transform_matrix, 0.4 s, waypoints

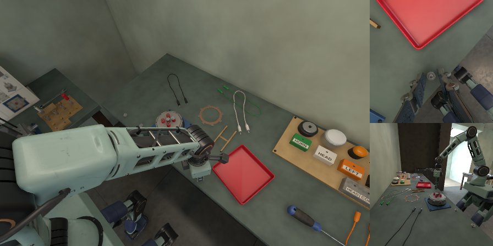R 446 -131 32, -1 0 -100, -58 -81 0, 28. Base. Camera 316 -253 689, 35 41 -84, 66 -75 -9
matrix: 0.812 -0.583 -0.006 0.446 -0.583 -0.812 0.003 -0.131 -0.006 0.001 -1.000 0.032; gripper: 0.028
base: 0.000 0.000 0.000

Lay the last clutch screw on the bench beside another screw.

matrix: 0.804 -0.595 -0.001 0.452 -0.595 -0.804 0.004 -0.118 -0.003 -0.002 -1.000 0.089
